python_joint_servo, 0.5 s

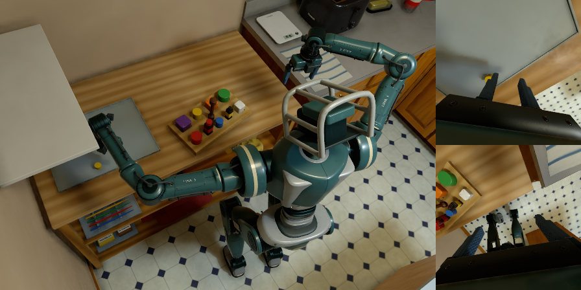R joints 149 29 -121 100 -42 87 -124, 386 -123 291, 1 0 -100, 0 -100 0, 110. L joints 82 92 -77 72 89 -95 -56, 333 658 88, 1 -1 -100, -60 -80 0, 43. Torso joints 330. Base. Camera -404 555 1299, 47 -23 -85, -29 -95 10
right.servo_j([2.595, 0.502, -2.111, 1.747, -0.726, 1.522, -2.171])
right.gripper.move(0.110)
left.servo_j([1.436, 1.612, -1.338, 1.263, 1.560, -1.663, -0.986])
left.gripper.move(0.043)
torso.move(0.330)
base.move(0.000, 0.000, 0.000)

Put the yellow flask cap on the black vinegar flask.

left.servo_j([1.400, 1.536, -1.338, 0.978, 1.546, -1.610, -0.896])
